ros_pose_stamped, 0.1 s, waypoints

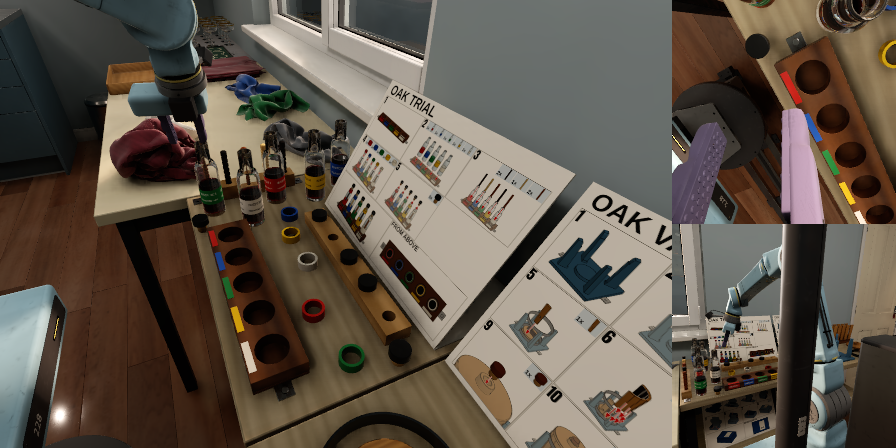R 491 179 226, 8 29 -95, 96 -27 0, 36. Base. Camera 460 -444 477, 33 73 -60, 91 -41 1
pose: {position: {x: 0.4912, y: 0.1790, z: 0.2260}, orientation: {x: -0.787, y: -0.597, z: -0.123, w: 0.092}}
gripper: {position: 0.0360}
base: {forward: 0.0000, left: 0.0000, turn_left: 0.000}

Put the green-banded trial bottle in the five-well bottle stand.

pose: {position: {x: 0.4973, y: 0.2420, z: 0.2260}, orientation: {x: -0.901, y: -0.385, z: -0.185, w: 0.076}}
base: {forward: -0.0002, left: -0.0001, turn_left: 0.000}
